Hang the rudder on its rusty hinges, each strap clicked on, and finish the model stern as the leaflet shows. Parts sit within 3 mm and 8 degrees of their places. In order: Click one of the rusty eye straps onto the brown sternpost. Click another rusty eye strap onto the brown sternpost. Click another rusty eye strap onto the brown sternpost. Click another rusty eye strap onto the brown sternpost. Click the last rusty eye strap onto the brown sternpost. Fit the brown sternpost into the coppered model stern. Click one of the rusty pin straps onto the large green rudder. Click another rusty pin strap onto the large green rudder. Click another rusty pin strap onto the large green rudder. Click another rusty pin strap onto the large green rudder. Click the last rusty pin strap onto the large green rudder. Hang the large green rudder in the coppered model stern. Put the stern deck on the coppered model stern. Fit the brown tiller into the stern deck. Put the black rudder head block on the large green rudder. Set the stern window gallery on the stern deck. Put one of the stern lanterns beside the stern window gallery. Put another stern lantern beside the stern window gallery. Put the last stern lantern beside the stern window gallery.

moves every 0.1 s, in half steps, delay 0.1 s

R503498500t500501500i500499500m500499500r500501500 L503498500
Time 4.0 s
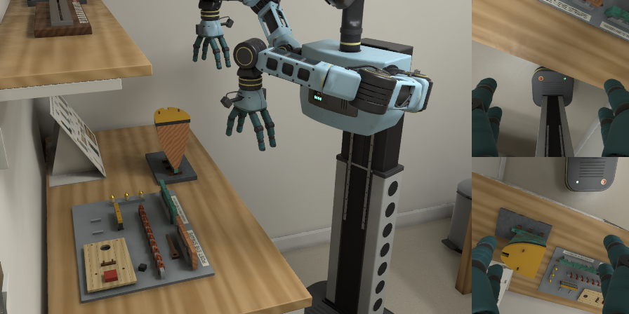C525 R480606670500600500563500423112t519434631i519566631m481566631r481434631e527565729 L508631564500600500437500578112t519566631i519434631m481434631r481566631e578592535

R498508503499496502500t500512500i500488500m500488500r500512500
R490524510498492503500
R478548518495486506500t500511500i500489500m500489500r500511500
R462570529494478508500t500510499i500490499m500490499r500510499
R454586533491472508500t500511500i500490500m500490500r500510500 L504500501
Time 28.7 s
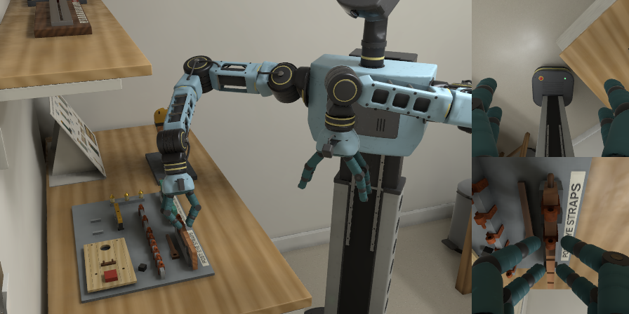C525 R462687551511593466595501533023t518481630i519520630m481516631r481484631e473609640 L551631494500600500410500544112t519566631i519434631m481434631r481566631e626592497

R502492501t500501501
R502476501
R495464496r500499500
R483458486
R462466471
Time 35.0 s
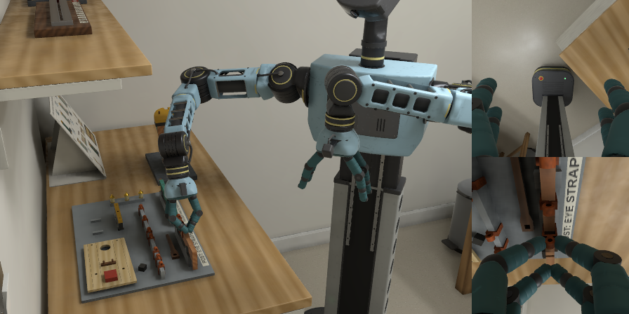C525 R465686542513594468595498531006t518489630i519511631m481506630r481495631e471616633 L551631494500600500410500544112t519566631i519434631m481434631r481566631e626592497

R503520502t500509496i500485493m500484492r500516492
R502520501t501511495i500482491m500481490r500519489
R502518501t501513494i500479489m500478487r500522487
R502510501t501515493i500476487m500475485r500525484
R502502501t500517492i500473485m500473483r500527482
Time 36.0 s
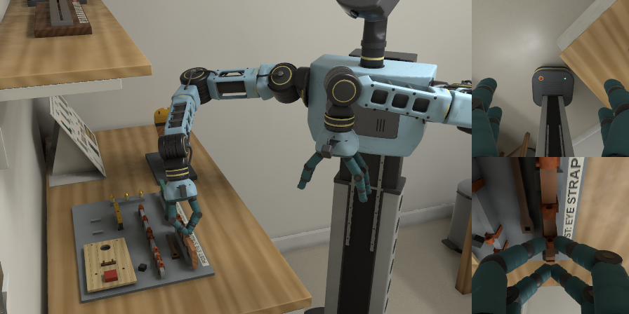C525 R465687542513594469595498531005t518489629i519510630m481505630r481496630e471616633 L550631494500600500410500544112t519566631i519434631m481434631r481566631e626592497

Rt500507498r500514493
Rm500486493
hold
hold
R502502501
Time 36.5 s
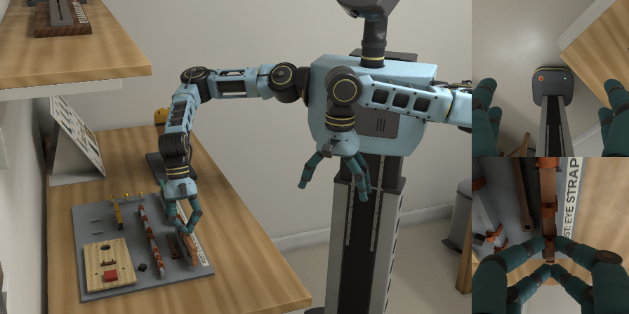C525 R465686542513594468595498531006t518488630i519510630m481506630r481495631e471616633 L551631494500600500410500544112t519566631i519434631m481434631r481566631e626592497

R502506501
R502508501
R504504501
hold
Rt500509496i500487495
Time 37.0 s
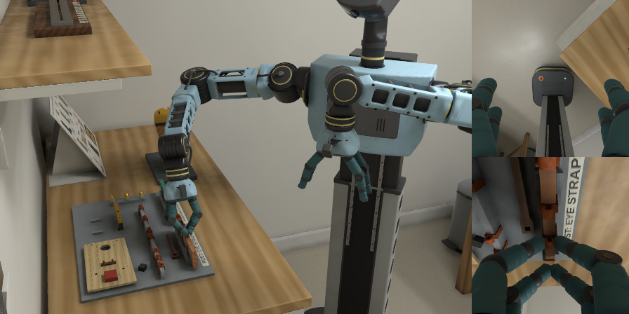C525 R465687542513594468595498531006t518488630i519510630m481506630r481495631e471616633 L551631494500600500410500544112t519566631i519434631m481434631r481566631e626592497

hold
hold
R502498501t500506498i500490496m500489495r500511495
Rt500502499i500496498m500496498r500504498
Rt500499500i500501500m500501500r500499500
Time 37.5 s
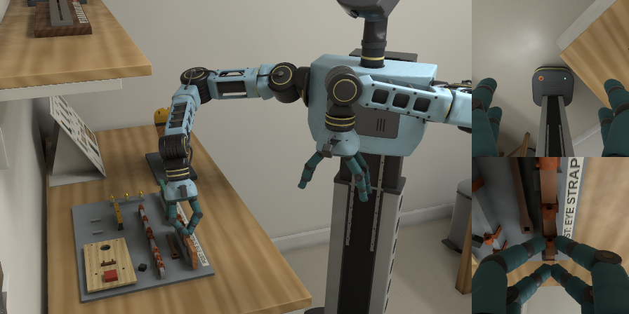C525 R465687542513594468595498531006t518489630i519511630m481506630r481495631e471616633 L551631494500600500410500544112t519566631i519434631m481434631r481566631e626592497

Rt500497500i500503500m500503500r500497500
Rt500495500i500505500m500505500r500495500
Rt500491501i500508500m500510500r500488500
Rt500494501i500505500m500510500
Rt500498501
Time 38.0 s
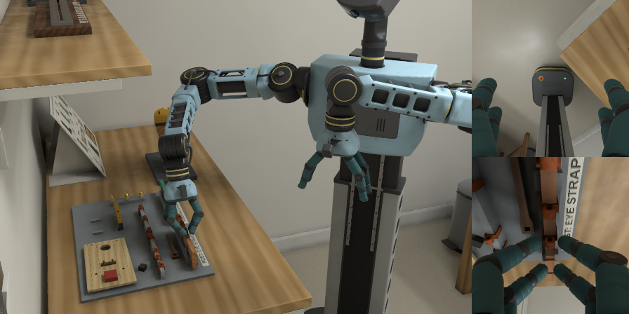C525 R465687542513594468595498531020t518481631i519517631m481513631r481487631e471616633 L551631494500600500410500544112t519566631i519434631m481434631r481566631e626592497

R503496502
R503482502
R500468500
R487458490
R470460479
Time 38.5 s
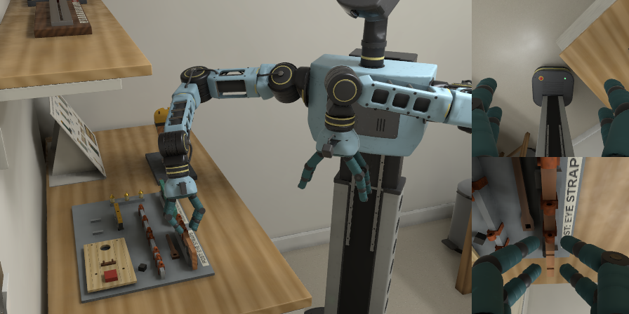C525 R465684542513594468595498531021t518481631i519519631m481519631r481481631e471615634 L551631494500600500410500544112t519566631i519434631m481434631r481566631e626592497

R445476463499500502500
R425496449498500503500
R421516446
R428528452498500503500e498538435
R452534468498500503500e500526452
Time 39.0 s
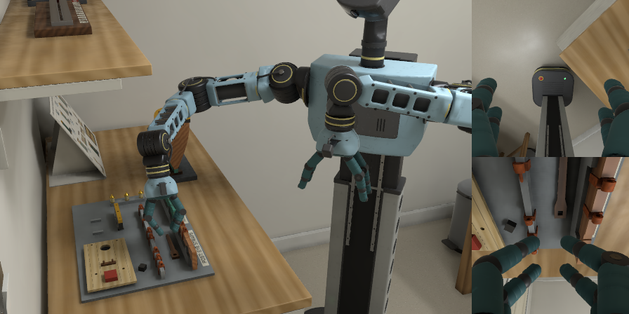C525 R452682534512594468595498531021t518481631i519519631m481519631r481481631e470621625 L551631494500600500410500544112t519566631i519434631m481434631r481566631e626592497

R475534483
R491524495
hold
hold
hold
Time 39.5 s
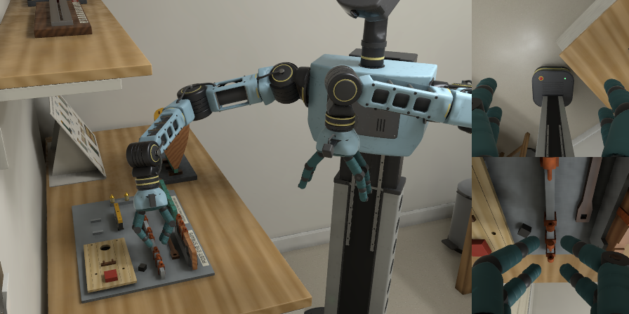C525 R446688531512594467595499531021t518481631i519519631m481519631r481481631e469624619 L551631494500600500410500544112t519566631i519434631m481434631r481566631e626592497

hold
R504514501
R504530501497500500500
R504540501
R504540501
R504528501
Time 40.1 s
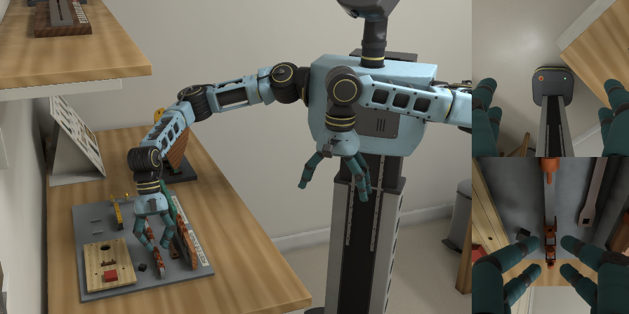C525 R447692531511593466595500531021t518481631i519519631m481519631r481481631e470626619 L551631494500600500410500544112t519566631i519434631m481434631r481566631e626592497

hold
hold
hold
hold
Rt500505500i500496500m500496500r500505500
hold
